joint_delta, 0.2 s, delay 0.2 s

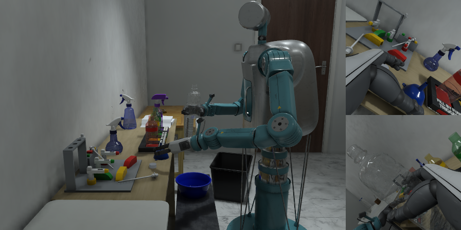R joints 4 27 -29 116 103 -21 8, 399 -8 926, -7 100 3, 100 7 6, 64, tips 14 7 126, 20 95 127, 4 77 126. L joints 7 49 -32 110 -21 -22 147, 512 221 814, 52 -77 -37, -80 -59 11, 96, tips 15 10 124, 24 -104 125, 6 -104 125. Torso joints 268. Base. Camera 401 1464 1225, 7 -98 -21, -100 -7 -2

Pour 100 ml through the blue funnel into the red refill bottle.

R502504496503493505508485t503513501i500495501m501493499 L434288526549311223438500t500500500i500501500m500501500
